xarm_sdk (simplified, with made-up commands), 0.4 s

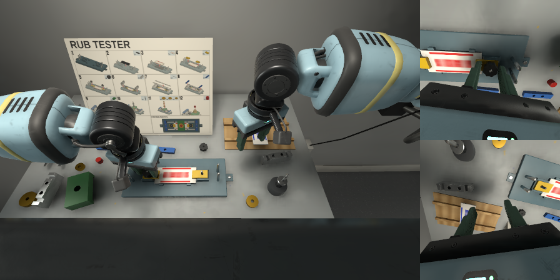R 431 -110 124, 1 0 -100, -45 89 0, 57. L 374 179 49, 0 0 -100, 17 99 0, 35. Base. Head 0 56. Camera 169 0 514, 56 0 -83, 0 -100 0
right.set_servo_cartesian([430.6, -109.7, 123.7, -179.8, 0.3, -153.0])
right.set_gripper_position(441)
left.set_servo_cartesian([374.4, 179.1, 49.4, 179.8, 0.1, 170.1])
left.set_gripper_position(268)
base.move(0.0, 0.0, 0.0)
head.move(0.1, 55.9)

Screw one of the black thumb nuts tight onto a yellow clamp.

right.set_servo_cartesian([430.7, -109.8, 123.1, -179.8, 0.2, -153.0])
left.set_servo_cartesian([374.4, 178.8, 49.1, 179.8, 0.0, 215.7])
left.set_gripper_position(0)
base.move(-0.1, 0.1, 0.0)
head.move(0.0, 55.9)
